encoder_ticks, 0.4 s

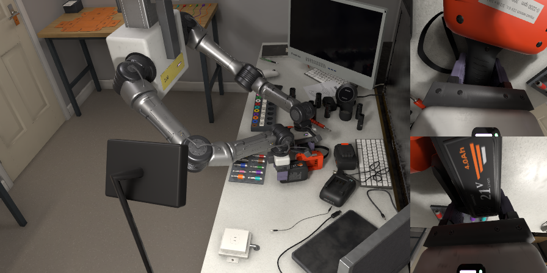R joints 60 28 -76 77 64 -83 24, 577 -160 45, 0 0 -100, 42 -91 0, 63. L joints 51 0 -49 51 42 -76 158, 641 -5 29, 14 -22 -97, -84 -54 0, 46. Torso joints 412. Base. Camera 816 -1203 1091, -36 70 -62, 92 37 -12
2727,2361,1179,2929,2780,1103,2317,63,2629,2047,1491,2631,2522,1179,3845,46,412,0,0,2048

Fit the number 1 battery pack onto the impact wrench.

2734,2345,1178,2898,2780,1110,2284,53,2630,2047,1491,2630,2522,1179,3844,32,412,0,0,2048
